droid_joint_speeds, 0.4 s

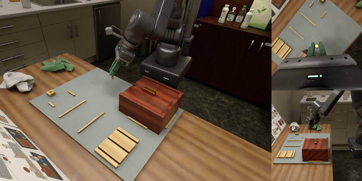R joints -6 26 115 -47 32 95, 498 -88 173, 29 -36 -89, -77 -63 0, 15. Torso joints 486. Base. Camera 974 274 539, -70 -36 -61, -51 86 8

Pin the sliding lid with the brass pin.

[-0.52, -0.06, 0.26, -0.12, 0.10, 0.65, 1.00, 0.000, 0.000, 0.000, 0.000]
